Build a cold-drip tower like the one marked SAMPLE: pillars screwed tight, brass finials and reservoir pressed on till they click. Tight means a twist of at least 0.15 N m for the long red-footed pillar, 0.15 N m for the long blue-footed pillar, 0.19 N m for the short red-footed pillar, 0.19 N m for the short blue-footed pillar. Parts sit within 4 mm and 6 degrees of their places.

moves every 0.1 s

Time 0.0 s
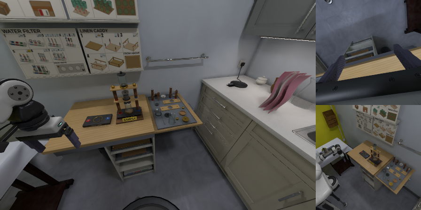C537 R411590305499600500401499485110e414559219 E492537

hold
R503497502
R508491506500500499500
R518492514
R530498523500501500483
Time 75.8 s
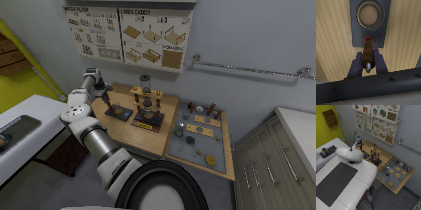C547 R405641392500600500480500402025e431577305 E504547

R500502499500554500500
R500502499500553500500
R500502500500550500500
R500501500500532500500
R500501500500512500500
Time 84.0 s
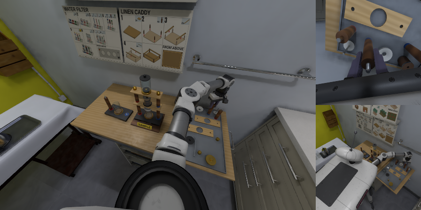C547 R605650385500600500402500480024e532580333 E504547

R499485500
R491485497
R480485493500499500500
R467480489500492500500
R457474485499483500500
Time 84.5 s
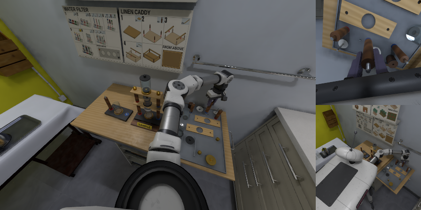C547 R594640382500600501404501472024e519574336 E504547

R449470483499474500500
R446468481499467500500
R445468480498462500500
R445468480498459500500
R445468479499456501500
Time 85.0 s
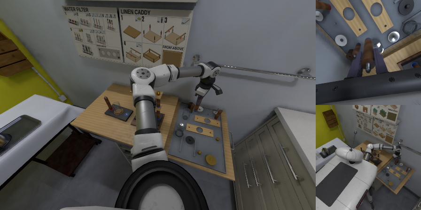C547 R565623372501600501442501419024e486559335 E504547

R446468478499453501500
R447469477499452500500e449475475
R448470477499451500500e450486474
R449471477498450500500e452495473
R450472477499450500500e455494470
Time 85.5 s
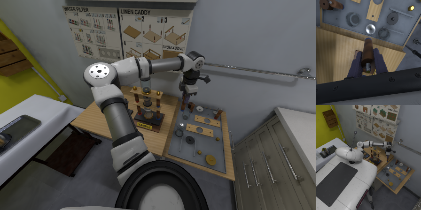C547 R537607359501600500529500404024e458549322 E504547

R451474476499451501500e457496468
R450476477499451501500e460492463
R447479481499450500500e461500462
R445481485499450500500e463500459
R442486491499451500500e468493455
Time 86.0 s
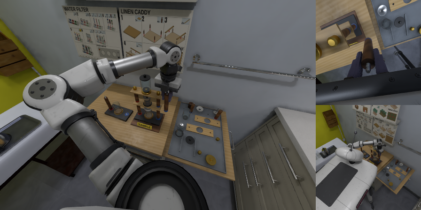C547 R509596349500600501594500465024e435547301 E504547

R440488497499451501500e474487453
R438490502499450500500e478492457
R437493507500451500500e480506466
R436497512500452501500e485507473
R437501518499454501500
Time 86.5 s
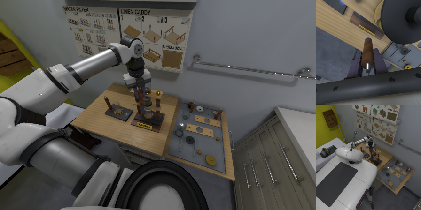C547 R474592353500600500585500553024e423546280 E504547

R439505524499456500500
R443511530500458501500
R450520536500461501500
R458530539501464501500
R468543536501467501500
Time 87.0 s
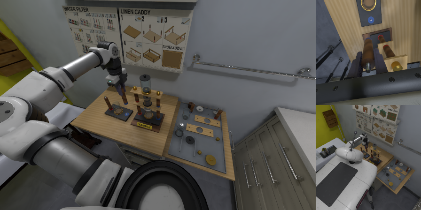C547 R447603370501600500526500597024e423547282 E504547

R477552530500471501500
R487555521500477501500
R494554513501483501500
R499543506501491500500
R501530502
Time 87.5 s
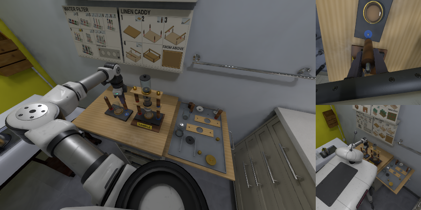C547 R442629378500600500493500600024e423559290 E504547

R500515501
R501505500500500500500
hold
hold
R496506500
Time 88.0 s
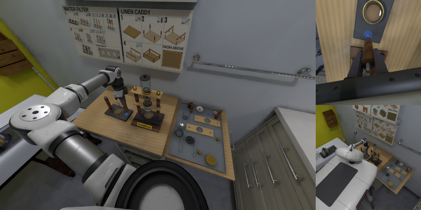C547 R442631378500600500493500600024e423561290 E504547

R492512500500500501500
R493515500
R497514500501500501500
R500514500
R500512500e498510499
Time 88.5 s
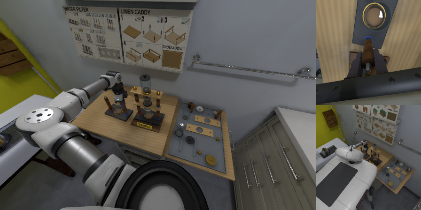C547 R439639378499600501493499600024e422564290 E504547

R500507500
hold
hold
hold
hold
R499502500500517500500
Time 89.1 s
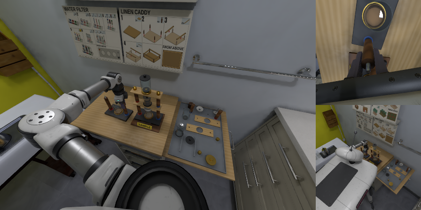C547 R440640378499600501496499600024e422566290 E504547

R499503500500534500500
R499503500500540500500
R499503500500541500500
R499503500500541501500
R500503500500538501500
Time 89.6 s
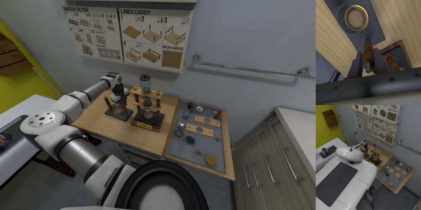C547 R439641378499600501565500576024e422568290 E504547

R500503500500524500500
hold
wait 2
R500501500
R500500500499500500514
R500500500499500500510
